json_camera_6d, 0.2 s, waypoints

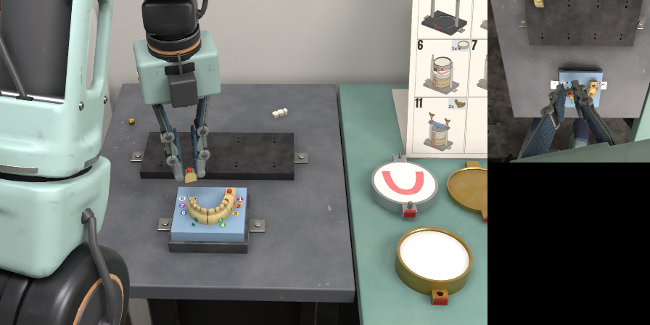R -76 0 935, 3 76 65, 97 -17 15, 15. Base. Camera 701, -3 -76 -65
{"arm": {"position": [-0.076, 0.000, 0.935], "rotation": [-0.229, -0.625, 0.746, 0.973, -0.175, 0.153], "gripper": 0.015}, "base": [0.000, 0.000, 0.000]}

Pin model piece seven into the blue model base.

{"arm": {"position": [-0.075, 0.012, 0.937], "rotation": [-0.144, -0.630, 0.763, 0.989, -0.119, 0.088], "gripper": 0.009}, "base": [0.000, 0.000, 0.000]}
